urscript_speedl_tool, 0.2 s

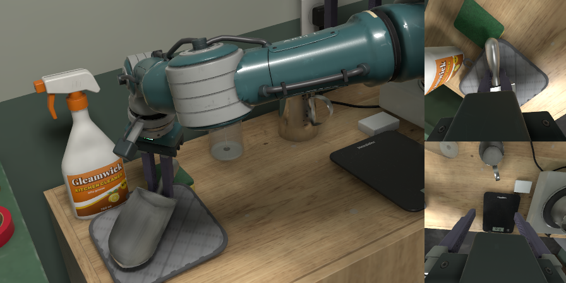R 211 354 916, 0 100 0, 88 0 48, 80. L -135 526 748, -7 99 15, 94 11 -31, 16. Camera 593, -5 51 86, 100 9 0

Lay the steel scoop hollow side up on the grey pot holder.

speedl(in_tool([0.000, 0.000, 0.000, 0.00, 0.00, 0.00]), a=5) # right
rq_move(0) # right
speedl(in_tool([-0.007, 0.008, 0.055, 0.00, 0.00, 0.00]), a=5) # left
rq_move(254) # left
